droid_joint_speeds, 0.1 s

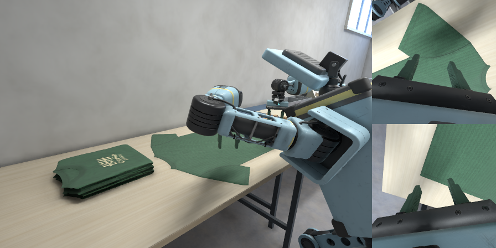R joints 151 52 -108 116 -72 88 -65, 457 -243 156, 0 0 -100, 81 59 0, 58. L joints 144 55 -100 126 104 -89 34, 411 227 132, 0 0 -100, 60 80 0, 63. Torso joints 332. Base. Camera -131 917 484, 74 -61 -29, -63 -77 2

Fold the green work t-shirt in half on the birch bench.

[-0.10, 0.12, -0.12, 0.11, -0.18, -0.14, 0.55, 0.52, -0.14, 0.13, -0.01, 0.29, -0.10, 0.12, -0.18, 0.46, 0.000, 0.000, 0.000, 0.00]
